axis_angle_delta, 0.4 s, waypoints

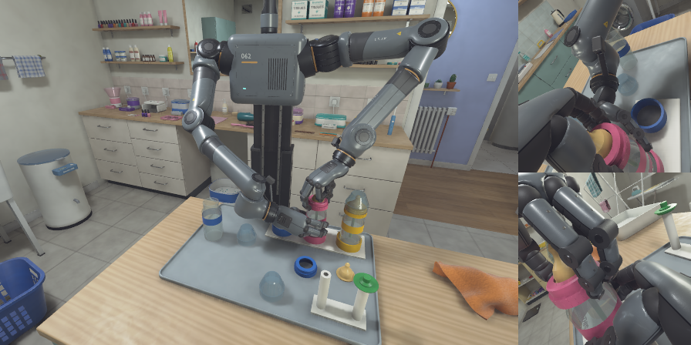R 424 224 79, -64 64 -44, 71 71 0, 54, tips 17 12 124, 27 82 124, 6 83 124, -14 42 57. L 422 223 149, -1 1 -100, -57 82 1, 54, tips 16 -11 124, 27 -81 125, 6 -82 124, -13 -41 57. Camera 1073 185 550, -88 -19 -44, -21 98 0

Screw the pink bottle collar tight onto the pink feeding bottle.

right position: 0.0 0.1 -0.1; rotation: 0.04 0.91 0.41 0.1; gripper: 4.0; thumb: 0.5 4.5 -1.4; index: -0.1 -2.4 -0.5; middle: 0.0 -2.2 -0.6; ring: 0.0 0.0 0.0
left position: 0.2 0.0 0.0; rotation: 0.00 0.00 -1.00 3.5; gripper: 3.9; thumb: 0.4 -4.5 -1.3; index: -0.2 2.2 -0.4; middle: 0.0 2.2 -0.6; ring: 0.0 -0.1 -0.1
